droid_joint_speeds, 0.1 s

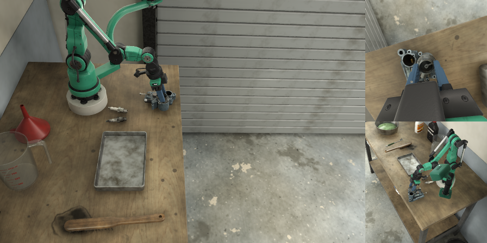R joints -40 6 145 -1 74 1, 220 181 68, 22 17 -96, 63 -77 1, 30. Camera 821 -432 852, -43 53 -73, 73 68 6

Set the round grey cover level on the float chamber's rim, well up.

[0.00, 0.00, 0.00, 0.00, 0.00, 0.00, 0.43]
